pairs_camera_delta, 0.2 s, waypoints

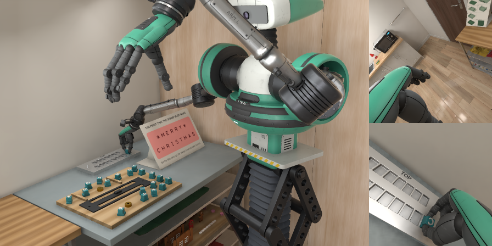R -282 133 1952, 8 96 27, -79 -10 60, 5, tips 15 33 124, 15 61 125, 6 45 63, -10 43 56, -22 42 51. L -82 -63 735, 3 95 30, 84 -19 51, 96, tips 15 12 123, 21 -106 124, 4 -106 125, -13 -107 122, -28 -104 102. Base. Camera 728, -3 -96 -29

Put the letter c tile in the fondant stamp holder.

R: position x=+0 y=+1 z=+0 rotation rx=+0.0 ry=-0.4 rz=-0.1 grip=-5 thumb thumb_x=+2 thumb_y=+16 thumb_z=-5 index index_x=+3 index_y=-16 index_z=-6 middle middle_x=+0 middle_y=+0 middle_z=+0 ring ring_x=+0 ring_y=+0 ring_z=+0 little little_x=+1 little_y=-1 little_z=+1 | L: position x=+0 y=+0 z=+0 rotation rx=-0.2 ry=+0.0 rz=+0.0 | base forward=+0 left=+0 turn_left=+0.0
